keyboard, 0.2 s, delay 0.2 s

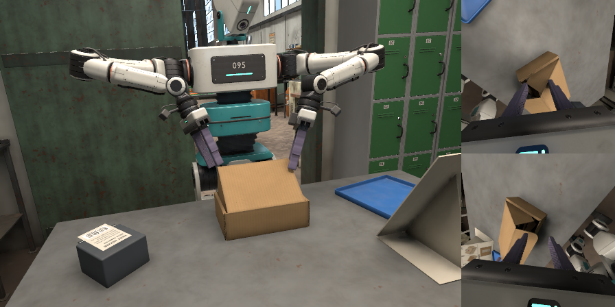R -69 294 922, 38 91 -19, -45 36 82, 55. L 169 310 898, -33 90 -29, -9 -33 -94, 55. Base. Camera 460, -2 28 96, 100 6 0

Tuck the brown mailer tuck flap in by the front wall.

R> d21 f6 w12 e3 j2 L> x1
